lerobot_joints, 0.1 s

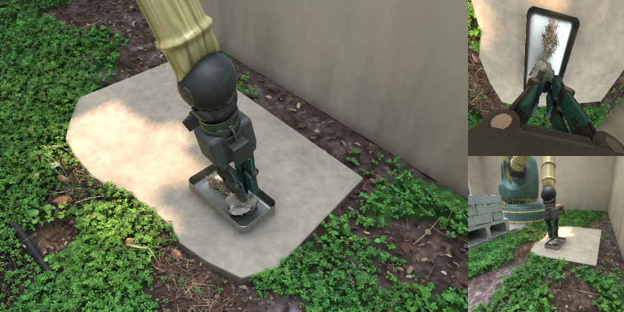R joints 113 21 -26 92 -115 16 8, 684 -663 93, 19 -14 -97, 97 -12 20, 14. Torso joints 33. Camera 278 -1078 721, 49 53 -69, 74 -68 1
{"j1.pos": 112.9, "j2.pos": 20.9, "j3.pos": -26.4, "j4.pos": 91.8, "j5.pos": -114.6, "j6.pos": 15.6, "j7.pos": 7.7, "grip.pos": 12, "t1.pos": 32.8}

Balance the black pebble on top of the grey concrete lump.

{"j1.pos": 112.4, "j2.pos": 21.1, "j3.pos": -26.2, "j4.pos": 91.5, "j5.pos": -114.5, "j6.pos": 15.5, "j7.pos": 7.4, "grip.pos": 10, "t1.pos": 32.9}
